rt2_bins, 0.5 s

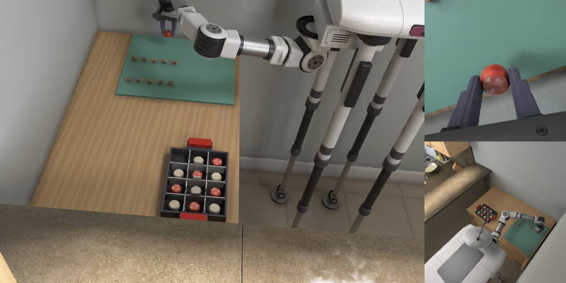R 749 -262 89, 0 -12 -99, 98 -18 2, 32. Base. Camera 602 1287 1140, -4 -68 -74, -100 -3 8

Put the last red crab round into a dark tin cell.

0 112 219 129 132 126 104 185 128 128 128
